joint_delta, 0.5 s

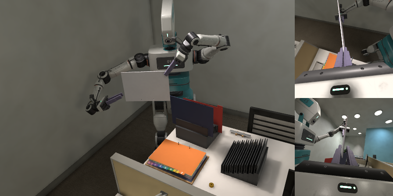R joints 59 66 -81 61 21 101 69, 464 -328 1113, 6 90 43, 100 -6 0, 20. L joints 127 23 -99 68 -34 80 -44, 482 -11 1267, -3 -61 -79, -100 6 -1, 3. Torso joints 369. Base. Camera 1846 84 1891, -86 -14 -50, -11 99 -11

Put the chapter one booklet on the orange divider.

R506516509587498430486501 L497500502495503501498497 B500500500
